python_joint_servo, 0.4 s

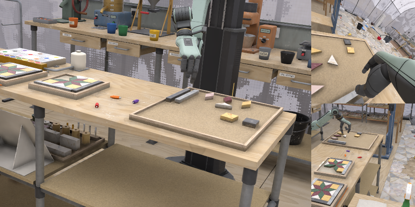R joints -26 15 114 16 -98 -20, 512 295 133, -6 -3 -100, 59 81 -6, 28, tips 19 24 149, 20 89 150, 8 53 90, -13 48 80. Torso joints 714. Base. Camera 1836 1290 535, -71 -63 -31, -68 73 8
arm.servo_j([-0.456, 0.262, 1.981, 0.288, -1.712, -0.352])
arm.gripper.move(0.028)
arm.move_thumb(0.019, 0.024, 0.149)
arm.move_index(0.020, 0.089, 0.150)
arm.move_middle(0.008, 0.053, 0.090)
arm.move_ring(-0.013, 0.048, 0.080)
torso.move(0.714)
base.move(0.000, 0.000, 0.000)

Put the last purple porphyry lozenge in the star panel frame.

arm.servo_j([-0.522, 0.192, 1.986, 0.460, -1.714, -0.625])
arm.move_thumb(0.020, 0.024, 0.149)
arm.move_index(0.020, 0.088, 0.150)
arm.move_middle(0.008, 0.053, 0.089)
arm.move_ring(-0.013, 0.049, 0.079)
base.move(0.000, 0.000, -0.001)
